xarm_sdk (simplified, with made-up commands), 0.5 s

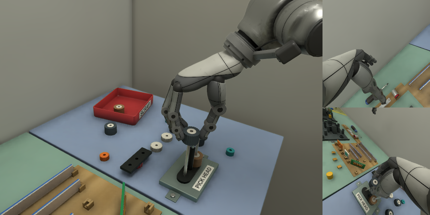R 502 -242 974, -6 9 -99, 80 60 0, 24, tips 15 30 134, 25 70 136, 6 70 135, -11 64 131. L 649 183 1101, 0 0 -100, -100 0 0, 104, tips 9 10 133, 25 -112 135, 6 -113 135, -11 -113 131. Base. Camera 302 77 1220, 58 -67 -48, -74 -67 5
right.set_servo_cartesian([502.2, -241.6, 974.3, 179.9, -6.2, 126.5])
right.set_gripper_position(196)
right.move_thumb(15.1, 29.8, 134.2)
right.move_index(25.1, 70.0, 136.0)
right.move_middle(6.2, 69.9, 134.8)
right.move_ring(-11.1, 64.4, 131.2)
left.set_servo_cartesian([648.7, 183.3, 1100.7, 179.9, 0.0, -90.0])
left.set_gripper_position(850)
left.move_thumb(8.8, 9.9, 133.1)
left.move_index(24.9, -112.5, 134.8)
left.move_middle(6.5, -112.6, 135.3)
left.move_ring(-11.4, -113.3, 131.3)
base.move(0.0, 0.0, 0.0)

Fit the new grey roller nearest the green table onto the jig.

right.set_servo_cartesian([504.4, -241.7, 960.8, 179.9, -6.2, 126.5])
right.set_gripper_position(72)
right.move_thumb(15.1, 40.7, 132.1)
right.move_index(23.9, 61.2, 133.7)
right.move_middle(6.2, 67.1, 134.1)
left.set_servo_cartesian([648.9, 183.2, 1100.6, 179.8, 0.1, -90.0])
base.move(0.1, 0.0, 0.0)
